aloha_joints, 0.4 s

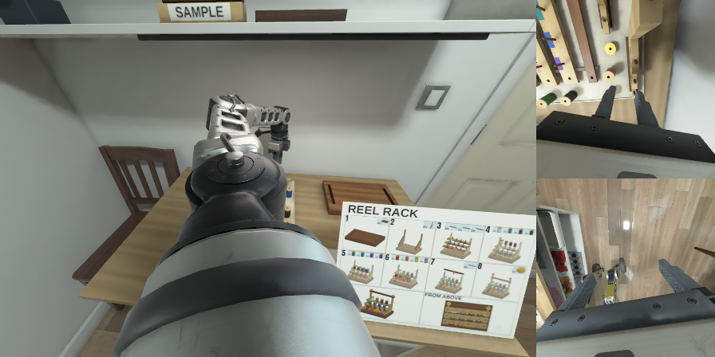R joints 102 71 -96 114 -84 94 -137, 387 -314 263, 0 0 -100, 0 -100 0, 110. L joints 90 97 -109 53 101 -75 101, 210 734 142, -2 0 -100, 56 83 0, 34. Torso joints 474. Base. Head 80 37. Camera 55 86 562, 14 79 -60, 98 -17 0
[1.570, 1.695, -1.900, 0.929, 1.757, -1.316, 1.757, 0.31, 1.784, 1.233, -1.669, 1.990, -1.464, 1.638, -2.383, 1.00, 0.474, 0.000, 0.000, 0.000, 1.397, 0.646]

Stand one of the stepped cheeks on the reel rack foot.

[1.569, 1.694, -1.898, 0.935, 1.753, -1.317, 1.765, 0.31, 1.784, 1.238, -1.668, 1.991, -1.465, 1.637, -2.387, 1.00, 0.474, 0.000, 0.000, -0.003, 1.395, 0.646]
